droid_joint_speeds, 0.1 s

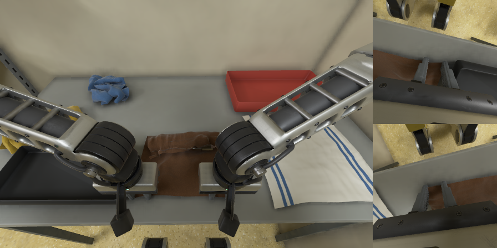R joints 100 25 -119 137 -102 67 -68, 245 -81 13, 1 0 -100, 0 100 0, 28. L joints 90 37 -111 140 -107 77 -75, 245 112 13, 0 0 -100, 0 100 0, 29. Torso joints 346. Base. Head 0 49. Camera 117 0 417, 66 0 -75, 0 -100 0

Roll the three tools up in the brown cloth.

[0.00, 0.00, 0.00, 0.00, 0.00, 0.00, 0.00, 0.75, 0.00, 0.00, 0.00, 0.01, -0.02, 0.01, 0.01, 0.77, 0.000, 0.000, 0.000, 0.00, 0.00, 0.00]
